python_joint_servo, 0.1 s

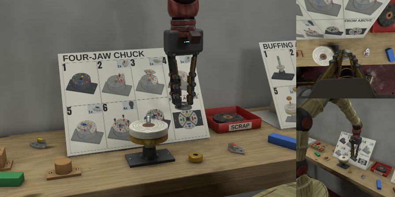R joints 19 13 29 88 0 49 -1, 576 -185 153, 0 0 -100, -30 -95 0, 24. Torso joints 250. Camera -79 350 381, 81 -52 -26, -55 -84 -3
arm.servo_j([0.326, 0.234, 0.514, 1.543, -0.004, 0.850, -0.022])
arm.gripper.move(0.024)
torso.move(0.250)

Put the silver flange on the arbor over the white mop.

arm.servo_j([0.274, 0.212, 0.503, 1.552, -0.004, 0.879, 0.029])
arm.gripper.move(0.014)
